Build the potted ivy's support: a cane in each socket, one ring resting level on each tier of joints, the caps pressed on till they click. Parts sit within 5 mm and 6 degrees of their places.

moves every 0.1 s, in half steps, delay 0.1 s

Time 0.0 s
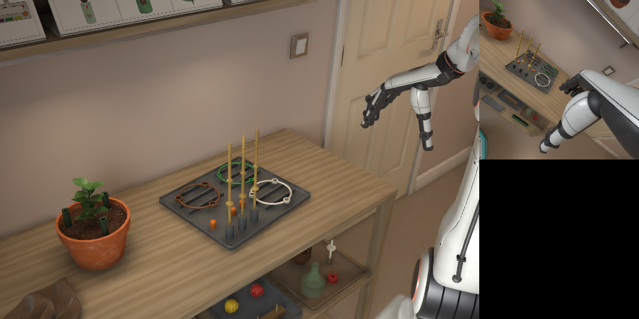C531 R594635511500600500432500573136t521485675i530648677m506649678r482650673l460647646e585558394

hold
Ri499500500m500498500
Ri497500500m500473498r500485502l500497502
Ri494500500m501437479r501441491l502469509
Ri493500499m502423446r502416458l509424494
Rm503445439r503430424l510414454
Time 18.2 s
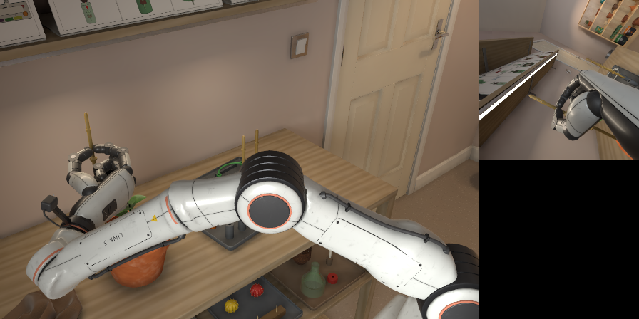C531 R419629479455475586589499546000t524552655i526574657m510564589r485561580l469560572e509603401

R502538500
R502542500
R504534501
R504522501
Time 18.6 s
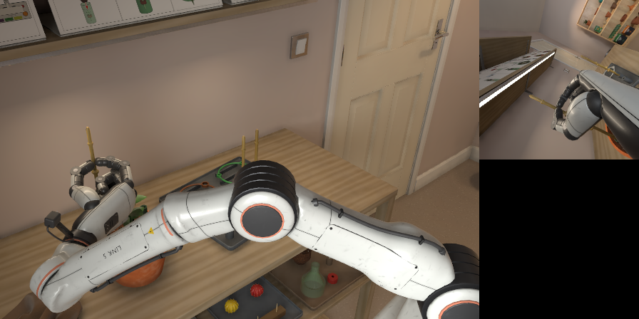C531 R418638479456475586589499546000t524552655i526574657m510564589r485561580l469560572e506607401

R504508501
hold
hold
Rt501505498i501496498
Rt499500500i500499500
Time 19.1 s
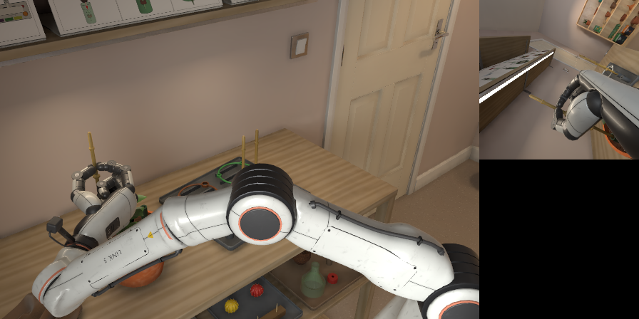C531 R419640479456475586589499546000t524552655i526574657m510564589r485561580l469560572e506609402

Rt500499500i500501500
Rt500498500i500502500
R503498497t500497500i500503500
Rt500494500i499509500m500500503r500499502l500499502
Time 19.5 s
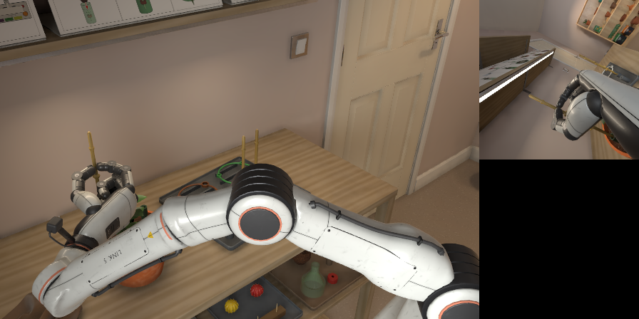C531 R419640479456475586589499546000t524552655i526575657m510564589r485561580l469560572e506609402

Rt500490500i498513500m500497510r500497509l501497507
Rt500489500i498514500m499497511r500499507l501498505
Rt500494500m499498510r500499504l501498508
Rt500499499m499501507r500500503l501499506
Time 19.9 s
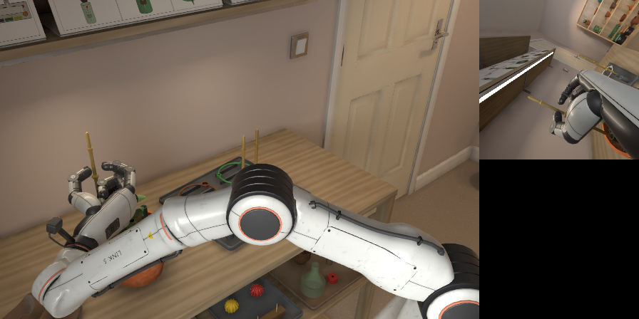C531 R419640479456475586589499546011t524542655i525588657m509561597r486558586l469557578e506609401

Ri500501499m500501505l501498504
Rt500501500r500500503l501500502
Rr500500503l501500501
Rr500500503
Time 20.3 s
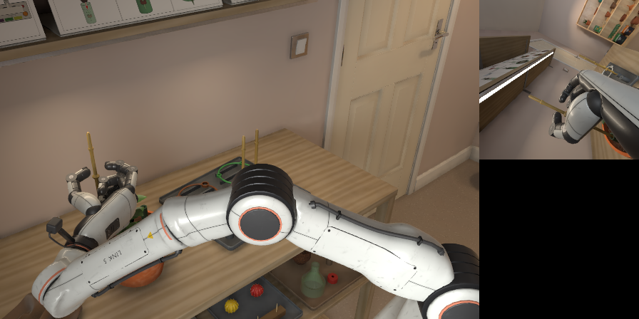C531 R419640479456475586589499546015t524541655i524593656m509561605r486558590l470555584e506609401

R505498497l500500501
R511498487r500499502
R519494470
R528490456
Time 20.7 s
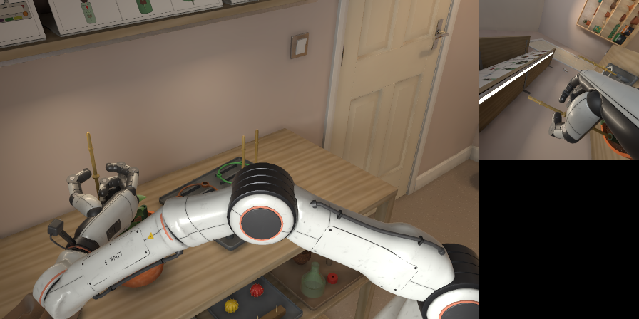C531 R420640477455475586589499546015t524541655i524593656m509562605r486558593l469556585e506608401

R533482452500502500500m500500501
R535470460500504500500
R548472484500508502500
R568486510500512502500
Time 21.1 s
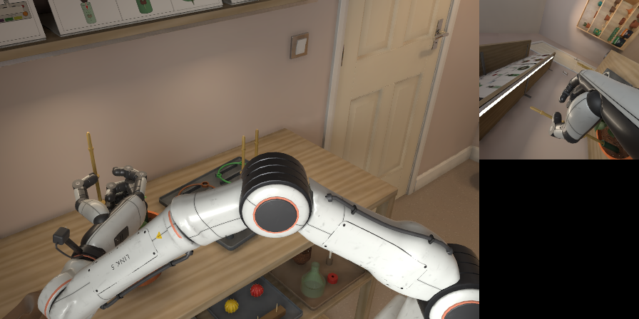C531 R427636468456476586589499545015t524541655i524593656m509561605r486557594l469556585e510600396

R584504531500512502500
R593516543499514502500
R597522550499514502500
R595526550500514502500
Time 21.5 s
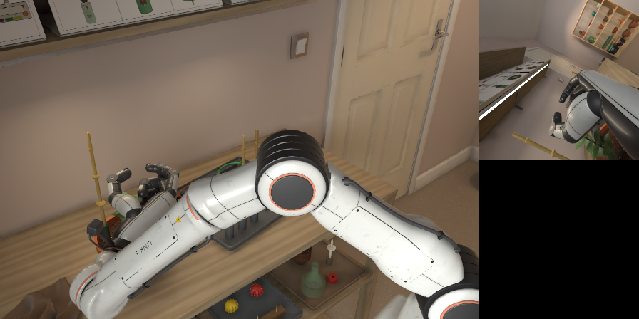C531 R445638475463476590592500538015t524541655i524593656m509561605r486557594l469556585e515592399

R594528553500514502500
R594530555499514502500
R594530555499514502500
R592530553498514500500
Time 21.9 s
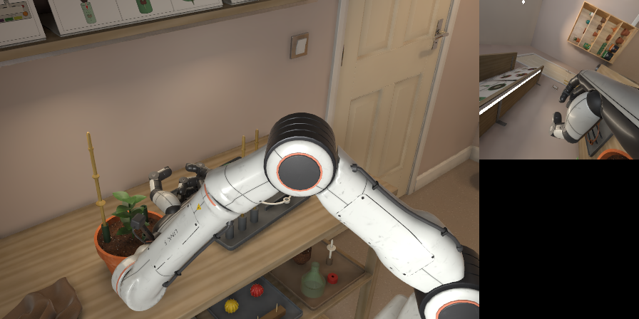C531 R465645486470476592595500531015t524541655i524593656m509561605r486557594l469556585e519588405

R594532555498514500500
R592530553499514502500
R594530555499514502500
R594532555498512500500
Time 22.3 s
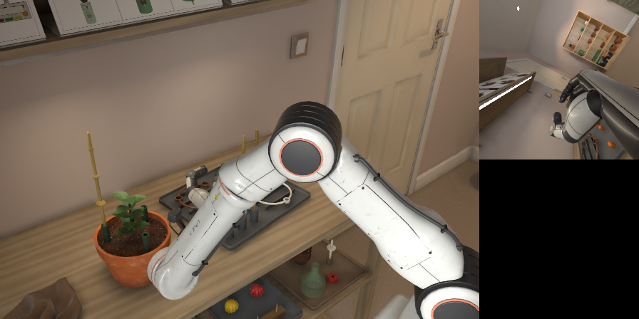C531 R485652497478476595597501522015t524541655i524593656m509561605r486557594l469556585e522587412

R586530555498512500500
R570524557498510500500
R546514552498508500500
R523506542
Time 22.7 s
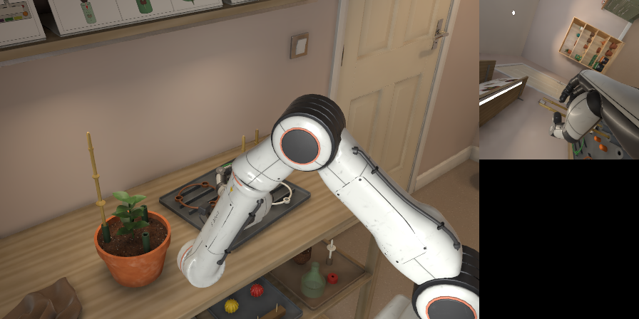C531 R501658510485477596599501516015t524541655i524593656m509561605r486557594l469556585e525588421

R504502526
hold
hold
hold
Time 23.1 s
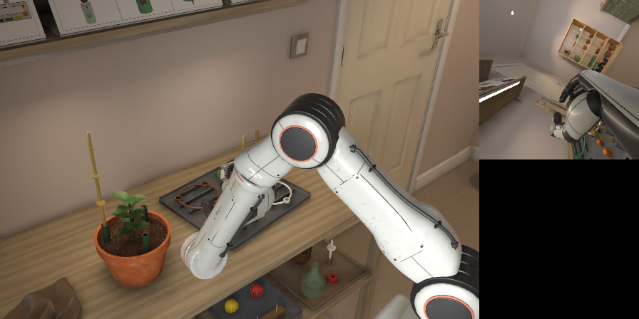C531 R503659514486477596599501514015t524541655i524593656m509561605r486557594l469556585e525589425

hold
R501498512500500502500t500505500i500495500
R498498523
R498500525
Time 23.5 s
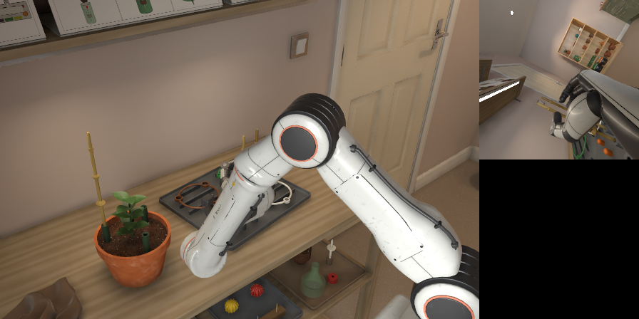C531 R502658516487477596599502514012t524543655i525591656m509561605r486557594l469556585e525589425

R500500523t500502500i501495500
R500498516498500500500i501495500
R501498512t500502500i501495500
R501498506t500503500i500495500
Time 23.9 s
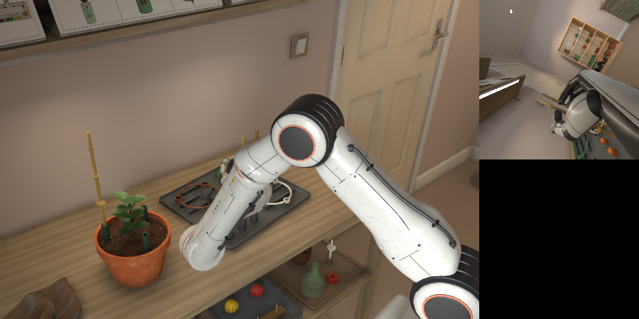C531 R501658521487477596599502514005t524546655i526585657m509561605r486557594l469556585e525591428

Rt500504500i500495500
Rt500504500i500495500
Rt500504500i501495500
Rt500504500i501495500
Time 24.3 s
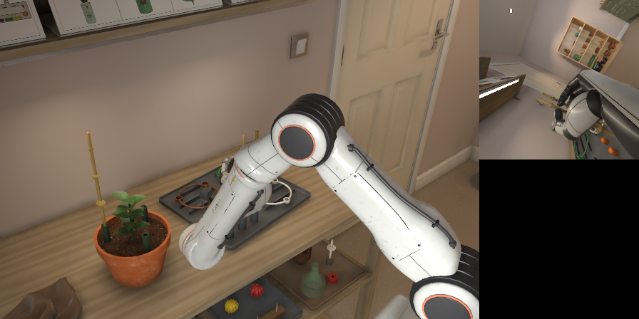C531 R501659521487477596599502514000t524551655i526580657m509561605r486557594l469556585e525591428

Rt500504500i501495500
R502496500t500504500
R502482500t500500499i500499499
R502464500t500503497i500496497m500500499r500500499l501500499
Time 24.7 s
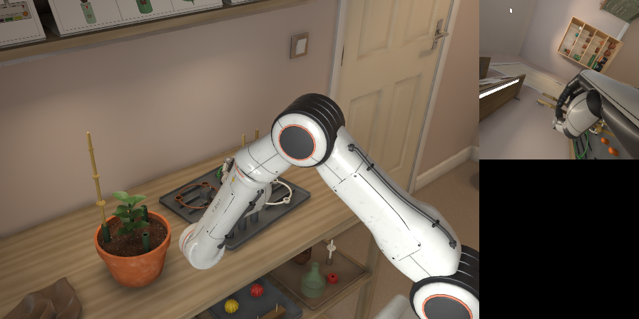C531 R501658521487478597599502514000t524554656i527576658m509561605r486557594l469556585e526591428

R504446499t501506496i501493496m500500496r500500496l501500496
R502434500t501509495i501491495m500499495
R493434496m500500495r500500496l501501496
R479438491m500500495r500500496l501501496
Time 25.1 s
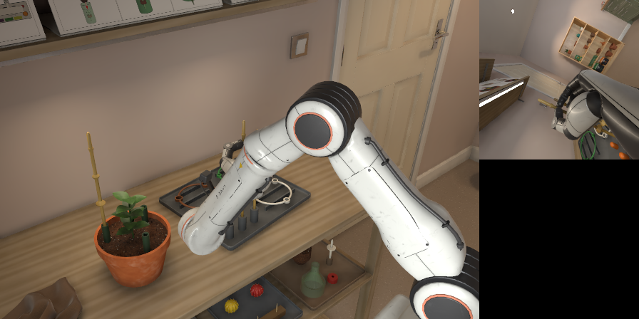C531 R501646521486478597599502514000t524554654i526575657m509561601r486557590l470556581e531584425

R454450483502496501500t501509496m500500495r500501496
R432458474502494501500m500500496r500501496l500501497
R419460467502494500500m500500496r500501496l500501497
R417460465500494500500m500500496r500501496l500501497
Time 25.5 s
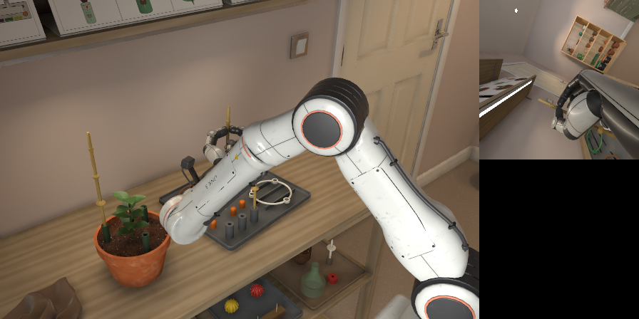C531 R489636517484478596599502517000t524554654i526575657m509561596r486558585l470557577e532581420

R418460467502492500500m500500496r500501496l500501497
R416460468502492500500
R418462467500492500500i502491495m500501497r499502498l500501498
R417460465500490500500
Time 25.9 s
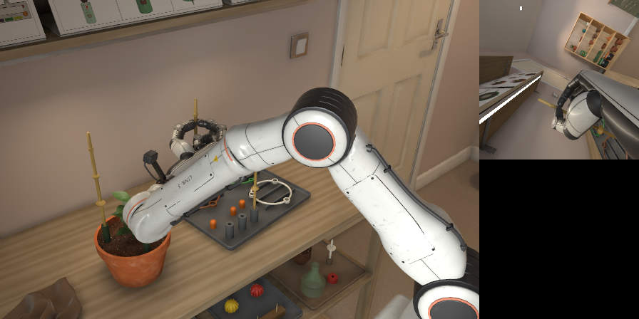C531 R470627510480478595598502521000t524554654i526575657m509561591r486559581l469559574e528583415

R418460467502490500500m500502498r499502499
R418460467502490500500
R420462468502492500500
R426466469502492500500
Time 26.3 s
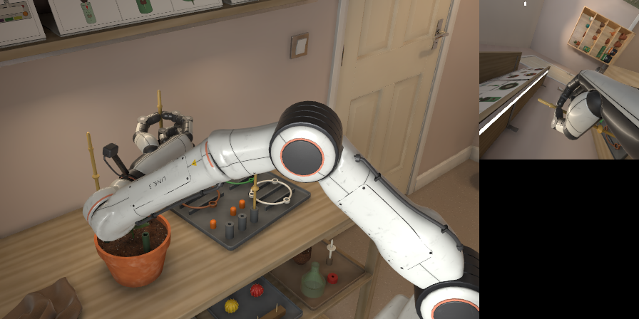C531 R451619502475478594596502526000t524554654i527575657m509564589r485560580l469559573e522587411

R440482476500492500500
R461498483500492500500
R482512492
R497520497
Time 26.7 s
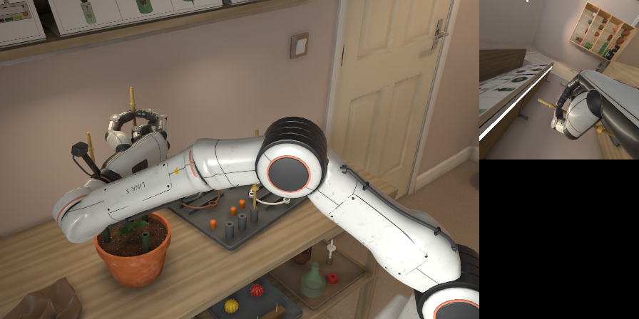C531 R438616497471477593595502530000t524554654i527575657m509564589r485560580l469559573e517592409

R502516500
hold
R504496501
hold
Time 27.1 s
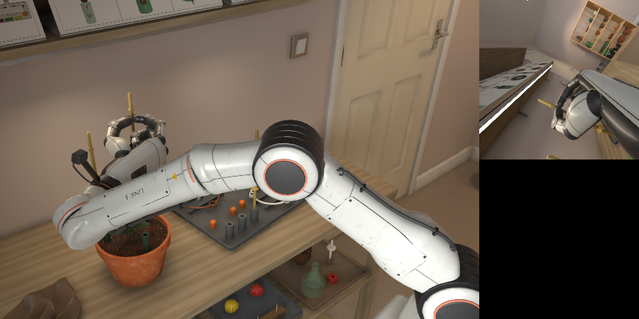C531 R438619497471477593595502531000t524554654i527575657m509564589r485560580l469559573e516593409

hold
hold
R506500499504500499500
R506504499508500498500
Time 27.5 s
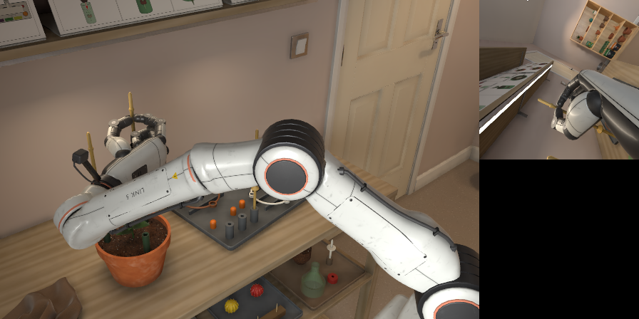C531 R438619497470477593595502531000t524554654i527575657m509564589r485560580l469559573e516593409

R506506500
R504506501
R504510499
R504516499
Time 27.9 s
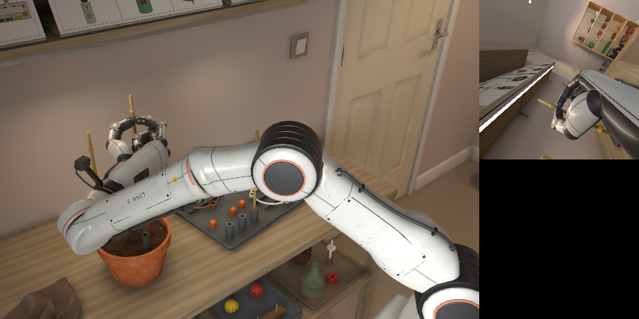C531 R439620497470474592595500531000t524554654i527575657m509564589r485560580l469559573e516594409

R504524499
R504530499
R502538500
R502542501
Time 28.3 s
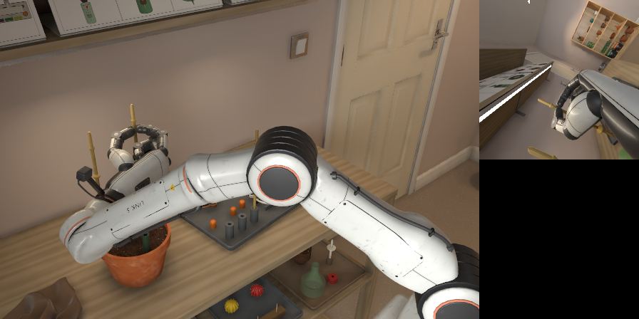C531 R439627497470474592595500531000t524554654i527575657m509564589r485560580l469559573e514597410

R504536501
R504522501
R504508499500500500500
hold
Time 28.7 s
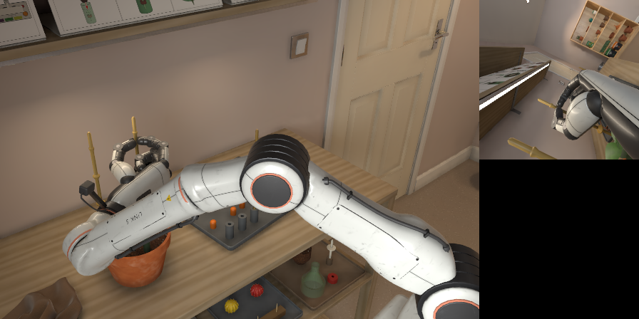C531 R439634497470474592595500531000t525554654i527575657m509564589r485560580l469559573e511600410

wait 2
Rt500504498i500495497
Rt499500500i500499500
Rt500499500i500501500
Rt500498500i500502500
Rt500497500i500503500
R504498499t500495500i499507500m500499503r500499502l500499502
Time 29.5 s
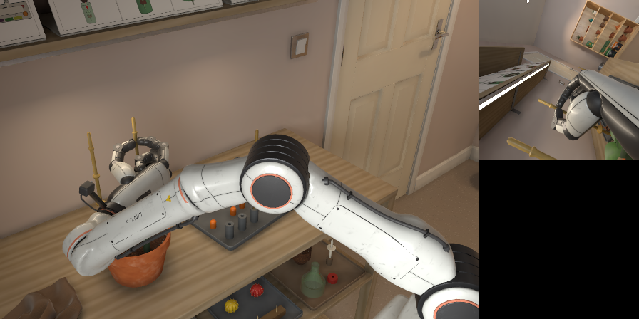C531 R439634497470474592595500531000t524553655i527576657m509564589r485560580l469559573e511601410

Rt500491500i498512500m500499508l501497504
Rt500488502i498514500m500499508r500498509l501497508
Rt500493501m499500509r500499506l501499505
Rt500497500m499500508r500499504l501500503
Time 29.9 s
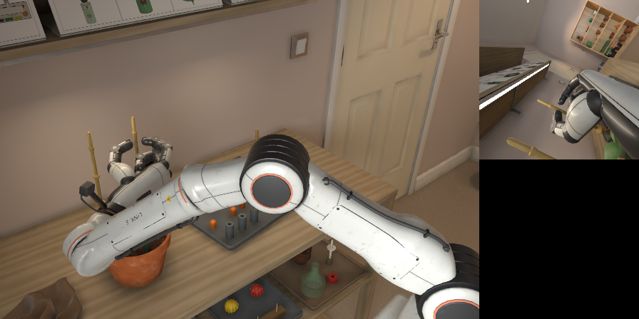C531 R439634497470474592595500531010t524543655i525588657m509562596r486559584l469556577e511600410

Rm500500507r500500503l501500502
Rt500501499m500500503
Rm500500502r500500503l500500502
Rr500500503l500500503
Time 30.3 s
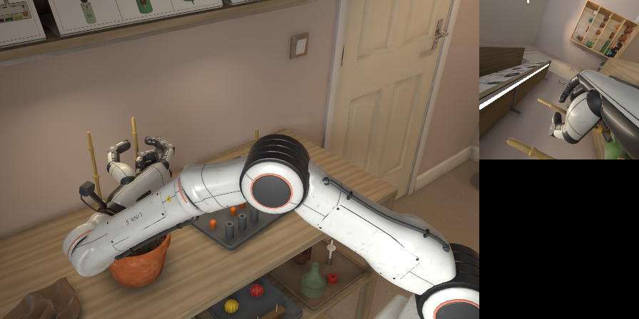C531 R439634497470474592595500531016t524540655i524593657m509562604r486558590l470556581e511600410

R505498497
R507498488m500500501r500499502
R513498476r500499502
R517498463
